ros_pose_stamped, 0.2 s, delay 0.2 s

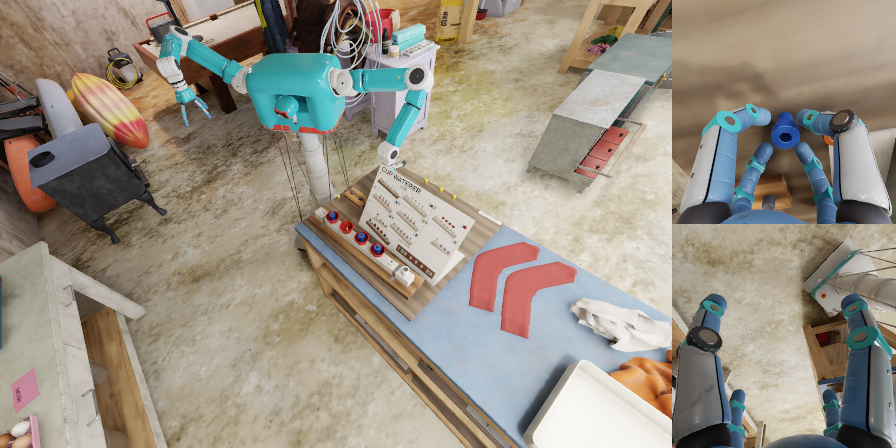R 310 -375 1236, 1 1 -100, 1 100 1, 126, tips 0 -73 123, 72 0 123, 0 72 123, -72 0 123. L 239 506 869, 1 -1 -100, -1 100 -1, 38, tips 0 26 123, 26 0 123, 0 -25 123, -25 0 123. Base. Camera 1203 718 1849, -55 -31 -78, -33 94 -14
right_pose: {position: {x: 0.3099, y: -0.3748, z: 1.2358}, orientation: {x: 0.007, y: 1.000, z: 0.006, w: 0.006}}
right_gripper: {position: 0.1261}
right_thumb: {thumb_x: 0.0000, thumb_y: -0.0726, thumb_z: 0.1232}
right_index: {index_x: 0.0724, index_y: 0.0000, index_z: 0.1233}
right_middle: {middle_x: 0.0000, middle_y: 0.0724, middle_z: 0.1233}
right_ring: {ring_x: -0.0725, ring_y: 0.0000, ring_z: 0.1232}
left_pose: {position: {x: 0.2389, y: 0.5057, z: 0.8688}, orientation: {x: -0.004, y: 1.000, z: -0.003, w: 0.003}}
left_gripper: {position: 0.0375}
left_thumb: {thumb_x: 0.0000, thumb_y: 0.0255, thumb_z: 0.1230}
left_index: {index_x: 0.0260, index_y: 0.0000, index_z: 0.1234}
left_middle: {middle_x: 0.0000, middle_y: -0.0254, middle_z: 0.1234}
left_ring: {ring_x: -0.0255, ring_y: 0.0000, ring_z: 0.1233}
base: {forward: 0.0000, left: 0.0000, turn_left: 0.000}

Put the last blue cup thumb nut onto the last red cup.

right_thumb: {thumb_x: 0.0000, thumb_y: -0.0725, thumb_z: 0.1232}
right_index: {index_x: 0.0723, index_y: 0.0000, index_z: 0.1233}
right_middle: {middle_x: 0.0000, middle_y: 0.0723, middle_z: 0.1233}
right_ring: {ring_x: -0.0723, ring_y: 0.0000, ring_z: 0.1233}
left_pose: {position: {x: 0.2394, y: 0.5057, z: 0.8687}, orientation: {x: -0.004, y: 1.000, z: -0.003, w: 0.003}}
left_gripper: {position: 0.0252}
left_thumb: {thumb_x: 0.0000, thumb_y: 0.0188, thumb_z: 0.1231}
left_index: {index_x: 0.0183, index_y: 0.0000, index_z: 0.1226}
left_middle: {middle_x: 0.0000, middle_y: -0.0181, middle_z: 0.1226}
left_ring: {ring_x: -0.0181, ring_y: 0.0000, ring_z: 0.1225}
base: {forward: 0.0001, left: 0.0000, turn_left: 0.001}
